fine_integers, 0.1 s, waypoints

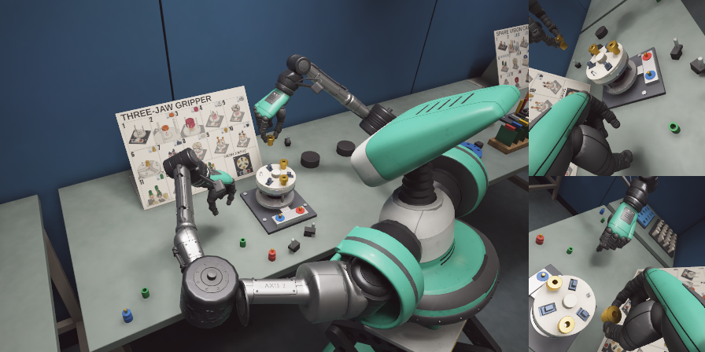R 545 -71 213, 1 0 -100, 21 98 0, 11, tips 16 28 124, 15 63 125, 7 45 63, -10 43 56, -22 42 51. L 519 161 112, -1 0 -100, -1 100 0, 21, tips 15 -21 125, 15 -72 125, 6 -43 74, -10 -40 66, -21 -39 59. Base. Camera -61 700 840, 49 -61 -62, -77 -64 2
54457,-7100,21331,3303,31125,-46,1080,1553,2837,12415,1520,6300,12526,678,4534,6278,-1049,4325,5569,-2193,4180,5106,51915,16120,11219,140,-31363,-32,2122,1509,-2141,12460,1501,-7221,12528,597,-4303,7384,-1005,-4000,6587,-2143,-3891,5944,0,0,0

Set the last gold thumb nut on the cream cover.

53097,-2367,17331,-1586,31324,-13,0,1649,4514,11938,1786,4830,12039,676,4536,6271,-1026,4275,5580,-2150,4177,5115,51918,16149,11202,139,-31361,-21,2103,1473,-2160,12386,1487,-7179,12525,580,-4354,7365,-1009,-4010,6522,-2063,-3896,5860,3,-8,6
